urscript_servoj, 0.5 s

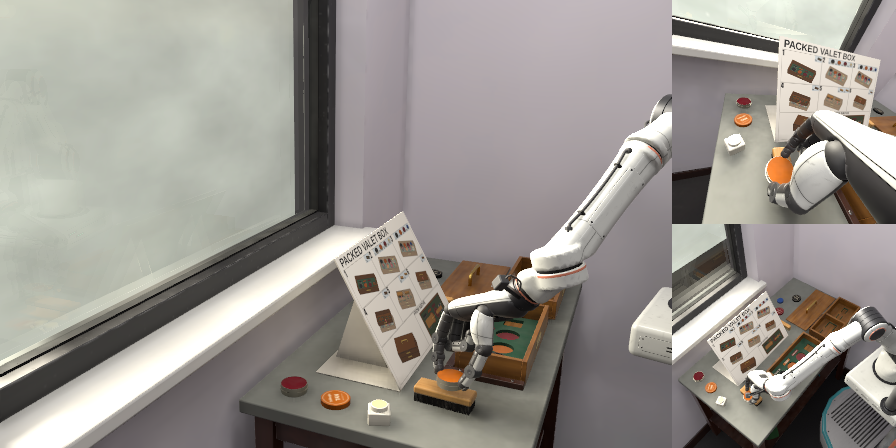R joints -72 34 94 -70 57 122, 400 608 85, 12 33 -94, 93 -36 0, 30, tips 21 31 177, 21 101 178, 9 63 90, -14 60 80, -31 59 73. Torso joints 468. Base. Camera -114 1665 703, 58 -77 -27, -80 -60 1
servoj([-1.2597, 0.6011, 1.6389, -1.2182, 0.9941, 2.1219])
rq_move(200)
set_thumb([0.021, 0.031, 0.177])
set_index([0.021, 0.101, 0.178])
set_middle([0.009, 0.063, 0.090])
set_ring([-0.014, 0.060, 0.080])
set_little([-0.031, 0.059, 0.073])
set_torso([0.468])
set_base([0.000, 0.000, 0.0000])

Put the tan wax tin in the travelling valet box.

servoj([-1.1807, 0.3445, 1.9765, -1.2599, 0.9644, 2.2309])
rq_move(227)
set_thumb([0.022, 0.041, 0.175])
set_index([0.022, 0.092, 0.177])
set_middle([0.009, 0.064, 0.089])
set_ring([-0.015, 0.060, 0.080])
set_little([-0.031, 0.060, 0.072])
set_base([0.000, 0.000, 0.0001])
